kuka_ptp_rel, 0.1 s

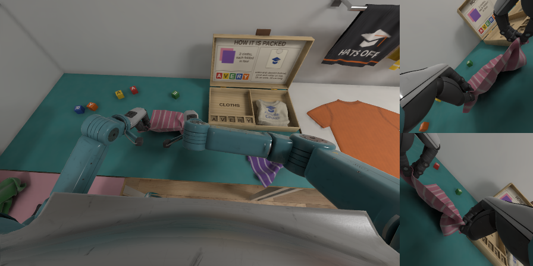R joints 50 8 -84 99 2 -85 78, 430 60 896, 13 3 -99, 98 14 14, 0, tips 15 43 122, 20 55 124, 4 54 123. L joints -1 25 -9 123 15 -67 14, 431 242 896, 13 -2 -99, -98 14 -13, 0, tips 16 -38 125, 23 -50 126, 3 -47 125. Torso joints 379. Base. Head 3 60. Camera 112 4 1418, 50 3 -87, 6 -100 0

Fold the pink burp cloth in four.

R: PTP_REL {A1 -1.00, A2 0.08, A3 -0.71, A4 0.30, A5 -1.14, A6 -0.12, A7 0.68}
L: PTP_REL {A1 -1.69, A2 -0.04, A3 0.06, A4 0.21, A5 -0.55, A6 1.18, A7 0.06}
